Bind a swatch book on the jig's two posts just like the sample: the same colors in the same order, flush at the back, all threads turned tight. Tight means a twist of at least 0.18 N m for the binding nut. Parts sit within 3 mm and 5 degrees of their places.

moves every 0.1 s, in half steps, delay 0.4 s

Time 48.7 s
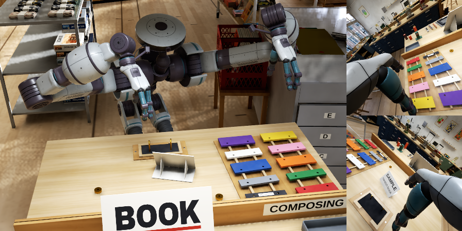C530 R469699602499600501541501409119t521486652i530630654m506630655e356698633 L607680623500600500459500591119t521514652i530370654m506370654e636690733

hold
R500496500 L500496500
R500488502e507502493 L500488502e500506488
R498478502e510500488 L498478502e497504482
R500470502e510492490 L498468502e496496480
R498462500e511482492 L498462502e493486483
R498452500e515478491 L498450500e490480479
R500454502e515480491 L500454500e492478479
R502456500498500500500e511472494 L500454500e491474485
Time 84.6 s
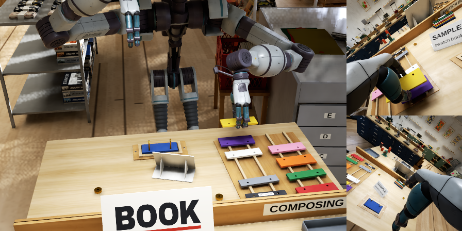C530 R463634624500600501517501401119t521486652i530630654m506630655e370647679 L565727622500600500486500599049t522477653i530408655m506408655e650698718

L389486484e415498428
L389490484e414494433
L389492484e409496436
L387496484e406500442
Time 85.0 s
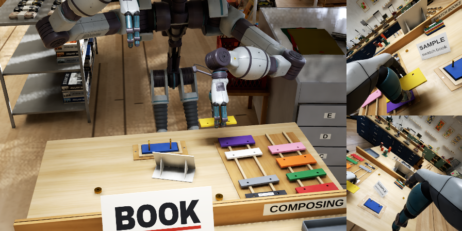C530 R463634624500600501517501401119t521486652i530630654m506630655e370647679 L542724619500600500486500599049t522477653i530408655m506408655e635700701

L389498484e403498447
L389500484498502498500e404496453
L392512486e405502461
L398526486e411508470
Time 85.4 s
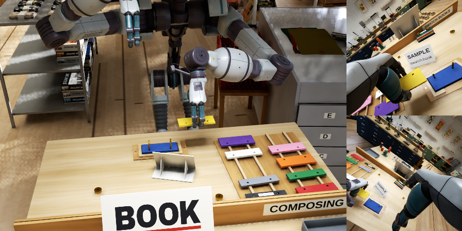C530 R463634624500600501517501401119t521486652i530630654m506630655e370647679 L520721615500600501487499599049t522477653i530408655m506408655e617700687

L421544488e432518484
L446560492e457528496
L473556495500500502500e478528504
L487540498e493520505
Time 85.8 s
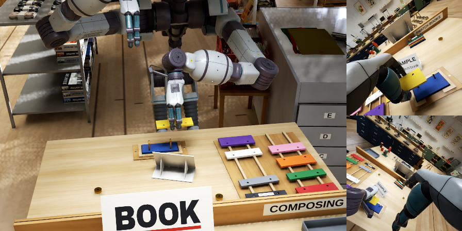C530 R463634624500600501517501401119t521486652i530630654m506630655e370647679 L497722612501600500488500599049t522477653i530408655m506408655e597699677

L498516498
hold
hold
Lt500486498i499510498
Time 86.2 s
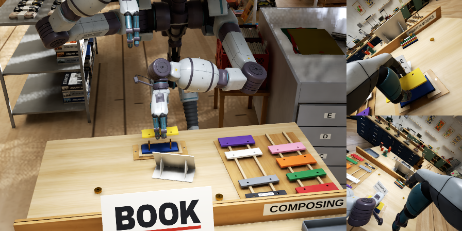C530 R462635624500600501517501401119t521486652i530630654m506630655e370647679 L484733610501600501488499599049t522477653i530408655m506408655e586704675

hold
hold
hold
L500502502
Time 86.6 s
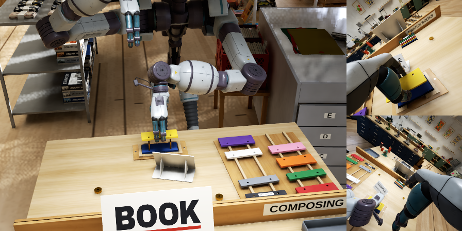C530 R463634624500600501517501401119t521486652i530630654m506630655e370647679 L484735610501600500488500599049t522477653i530408655m506408655e586705676

L500506502
L500510502498500500500
L500510500498500502500
L500512500498500502500
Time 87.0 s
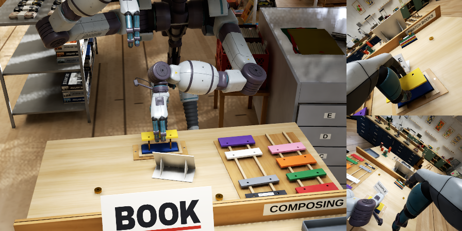C530 R463634624500600501517501401119t521486652i530630654m506630655e370647679 L484735610501600500488500599049t521478653i529409655m506408654e586705676

L500510500498500502500
L500512502
L500510502
L500512500
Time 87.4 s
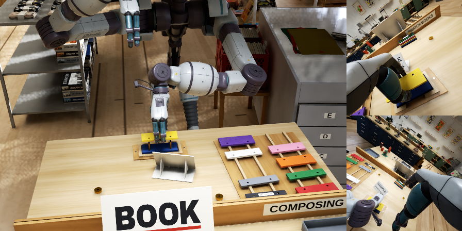C530 R463634624500600501517501401119t521486652i530630654m506630655e370647679 L484737610500600500488500599049t521478653i529409655m506408654e587706676

L500512500
L500512500
L500510500
L500510500
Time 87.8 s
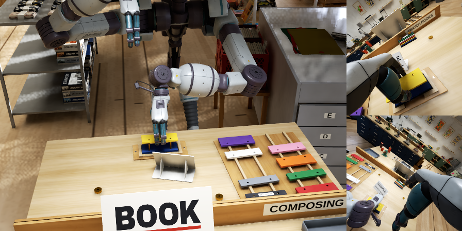C530 R463634624500600501517501401119t521486652i530630654m506630655e370647679 L484739610499600499488501599049t521478653i529409655m506408654e587708677

L500512500
L502512500
L502512500
L500510500
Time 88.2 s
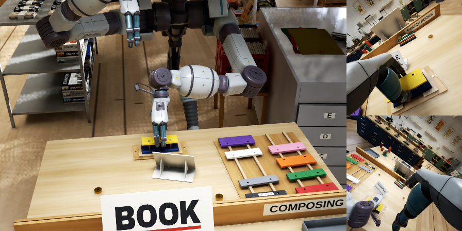C530 R463634624500600501517501401119t521486652i530630654m506630655e370647679 L484741610499600499488501599049t521478653i529409655m506408654e587709678

L500510500
L500510500
L500512500
L500512500
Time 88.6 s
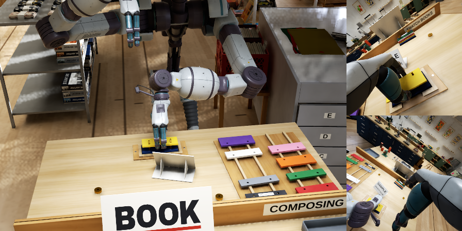C530 R463634624500600501517501401119t521486652i530630654m506630655e370647679 L484744610499600499488501599049t521478653i529409655m506408654e588710679

L500512500e504500501
L500510500
L500506500
L500504502
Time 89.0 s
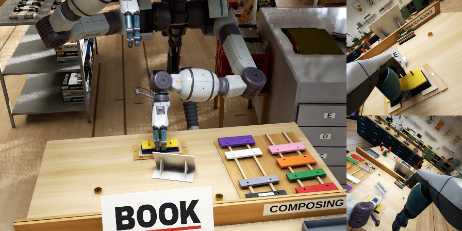C530 R463634624500600501517501401119t521486652i530630654m506630655e370647679 L484746610499600499488501599049t521478653i529409655m506408654e588711679

hold
hold
L500500500
hold
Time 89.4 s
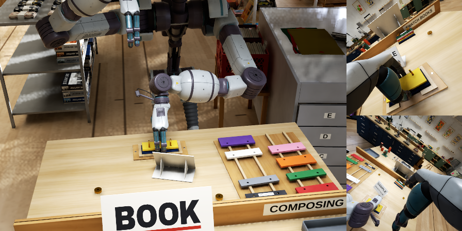C530 R463634624500600501517501401119t521486652i530630654m506630655e370647679 L484748610499600499488501599049t521478653i529409655m506408654e588711679

Lt500489498i500507498m500504499
Lt500496500i500502500m500501500
Lt500501500i500499500m500499500
hold
Lt500501500i500499500m500499500
Li500499500m500499500
Lt500503500i500497500m500497500
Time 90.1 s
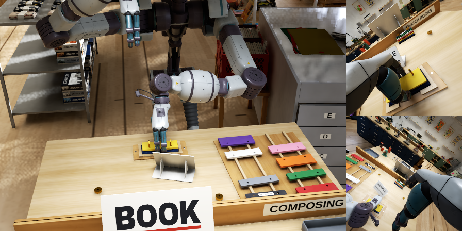C530 R463634624500600501517501401119t521486652i530630654m506630655e370647679 L484748610499600499488501599050t521478653i529408654m506408655e588712679

Lt500506500i500493500m500494500
Lt500505500
Lt500502500i500496500
hold
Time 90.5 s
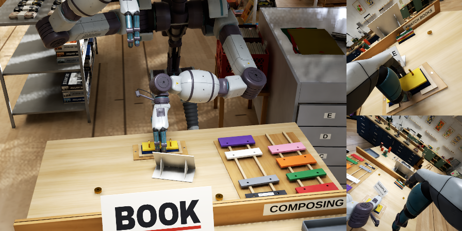C530 R463634624500600501517501401119t521486652i530630654m506630655e370647679 L484748610499600499488501599053t521480653i530406655m506406655e588712679

hold
hold
hold
hold
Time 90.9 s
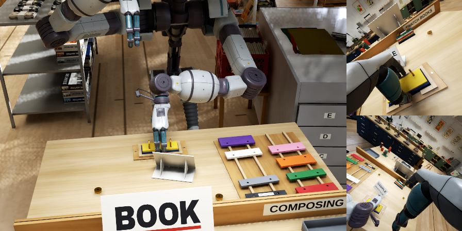C530 R463634624500600501517501401119t521486652i530630654m506630655e370647679 L484748610499600499488501599064t521484653i530400655m506400655e588712679

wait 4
L500496500
L500486500
L498466500
L500444500
L504420497e503460483
L513406494e509450482
L535410481e522450488
L560428471e540460497
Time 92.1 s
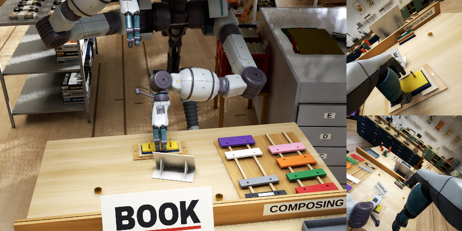C530 R463634624500600501517501401119t521486652i530630654m506630655e370647679 L484744611499600499488501599064t521484653i530400655m506400655e588711679

L584454458e556472506
L596474450e564480515
L604490446500498500500e567488522
L605494444e564488525
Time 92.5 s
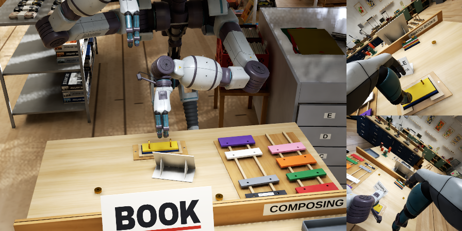C530 R462634624500600501517501401119t521486652i530630654m506630655e370647679 L489726608499600499488501599064t521484653i530400655m506400655e589702676

L604502446500498500500e560492526
L604500446e555490524
L604500446500498500500e553490525
L606502446e549490523
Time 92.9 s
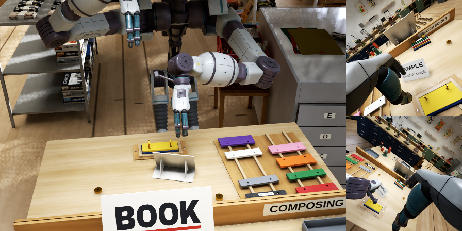C530 R463634624500600501517501401119t521486652i530630654m506630655e370647679 L508721598499600499487501599064t521484653i530400655m506400655e602697678

L606504446500498500500e543490523
L604506446500496500500e539492521
L604510446e534494520
L602518448e530498519
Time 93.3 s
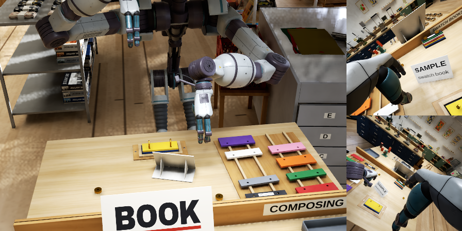C530 R463634624500600501517501401119t521486652i530630654m506630655e370647679 L529721587499600499486500599064t521484653i530400655m506400655e613695683

L604520446498498498500e528496517
L604518446e521494514
L604520448e516496511
L602520446500498500500e511494506
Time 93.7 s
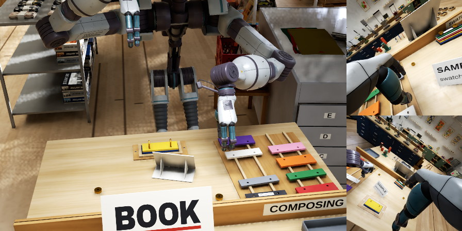C530 R463635624500600501517501401119t521486652i530630654m506630655e370647679 L550723576499600500485500599064t521484653i530400655m506400655e621693687

L602524446500496500500e506494501
L602522446
L602518446
L602520446498498498500
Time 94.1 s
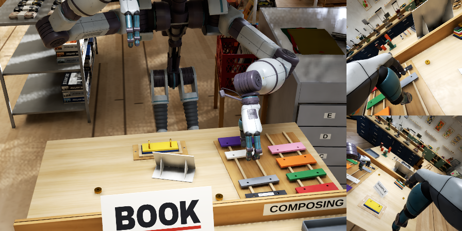C530 R463634624500600501517501401119t521486652i530630654m506630655e370647679 L572726566500600500484500599064t521484653i530400655m506400655e625692690

L602520446
L602518446498498498500
L602520446
L598520447500498498500
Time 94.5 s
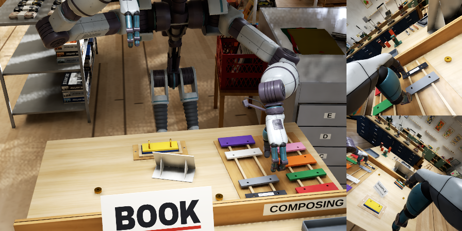C530 R463634624500600501517501401119t521486652i530630654m506630655e370647679 L593731555499600500482499598064t521484653i530400655m506400655e625691689

L585518454
L568514461498498498500
L555510467
L538506477
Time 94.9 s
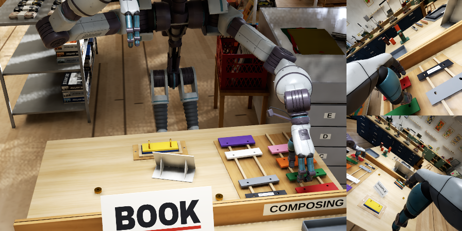C530 R463634624500600501517501401119t521486652i530630654m506630655e370647679 L614735544499600500481500598064t521484653i530400655m506400655e620688685

L525502483e419444458
L515502491e420446464
Le447464477
Lm500496500
